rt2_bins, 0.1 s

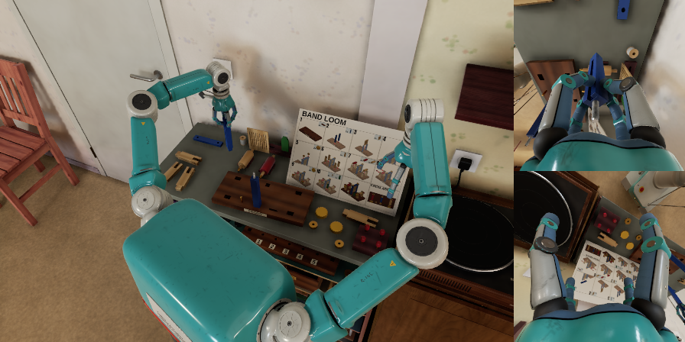R 524 -247 361, 0 0 -100, 1 100 0, 126, tips 0 -73 123, 72 0 123, 0 72 123, -72 0 123. L 515 459 208, 1 1 -100, 43 90 2, 17, tips 0 10 121, 16 0 121, 0 -20 122, -12 0 122. Base. Camera -196 -473 1125, 46 52 -72, 68 -73 -8

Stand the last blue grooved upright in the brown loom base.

0 128 128 128 128 128 128 0 128 128 128 128 128 128 128 128 128 128 128 128 127 107 127 128 128 145 251 128 128 128 128 128 128 128 128 128 128 128 128 128 128 128
